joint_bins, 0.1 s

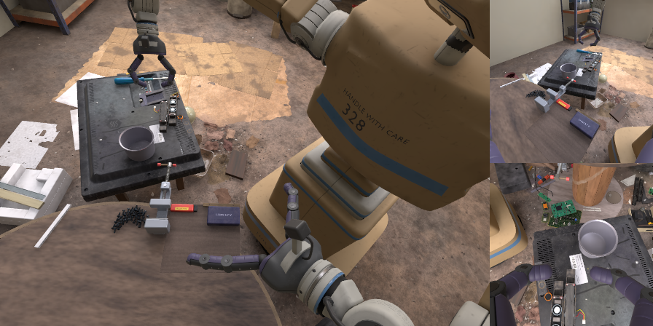R joints -23 104 15 64 -59 54 114, 393 -572 603, 30 50 -81, 85 -53 -1, 43, tips 0 -30 130, 0 29 130. L joints 79 11 -31 79 -81 2 142, 490 -43 739, -1 -92 -40, -100 0 2, 126, tips 0 102 126, 0 -102 129. Torso joints 150. Camera 624 52 1121, -45 -37 -82, -76 64 13

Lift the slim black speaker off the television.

135 126 126 130 124 125 126 87 128 128 128 128 128 128 129 128 130 130 127 127 129 255 128 128 128 128 128 128 121
